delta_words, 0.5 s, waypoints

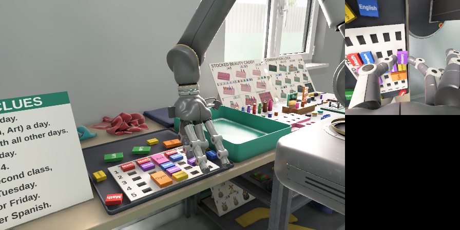R 52 317 627, 6 99 -16, 40 -17 -90, 25, tips 0 -25 176, 30 111 167, 0 23 178, -30 113 167. Base. Camera 387, -1 29 96, 100 3 0

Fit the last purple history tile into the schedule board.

R left 1 down 24 away 2 ccw 2 close 15t500503499i500500500m500496499r500504496 B500500500
